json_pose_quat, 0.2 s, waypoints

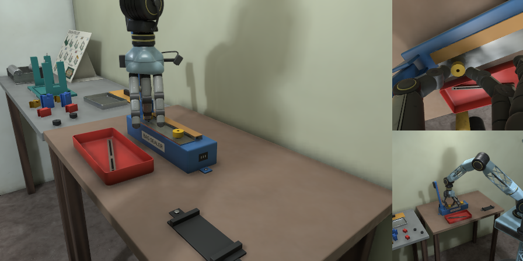R 756 199 99, 0 0 -100, -69 -72 0, 27, tips 0 -25 175, 30 104 171, 0 25 178, -30 104 171. Camera 171 -388 355, 76 54 -36, 58 -81 1
{"arm": {"position": [0.756, 0.199, 0.099], "rotation": [0.001, 0.929, -0.371, -0.001], "gripper": 0.027, "thumb": [0.000, -0.025, 0.175], "index": [0.030, 0.104, 0.171], "middle": [0.000, 0.025, 0.178], "ring": [-0.030, 0.104, 0.171]}}

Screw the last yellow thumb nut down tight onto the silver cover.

{"arm": {"rotation": [0.001, 0.984, -0.179, -0.001], "gripper": 0.031, "thumb": [0.000, -0.027, 0.175], "middle": [0.000, 0.027, 0.177], "ring": [-0.030, 0.105, 0.171]}}
